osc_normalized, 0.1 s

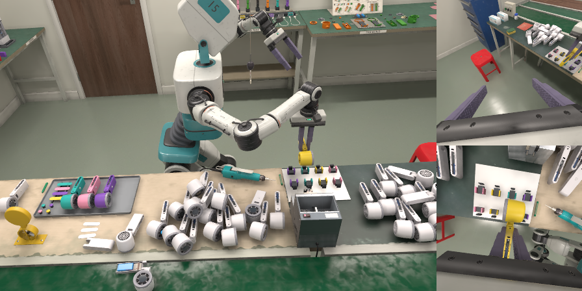R 468 -334 867, 0 0 -100, -100 1 0, 19. L 494 112 1042, 59 -38 -71, -54 -84 0, 128. Base. Camera 159 -1436 1752, -3 79 -61, 100 -1 -6

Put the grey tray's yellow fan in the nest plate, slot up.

[0.000, 0.000, 0.000, 0.000, 0.000, 0.000, 0.82, 0.000, 0.000, 0.000, 0.000, 0.000, 0.000, -1.00, 0.063, 0.000, 0.000]
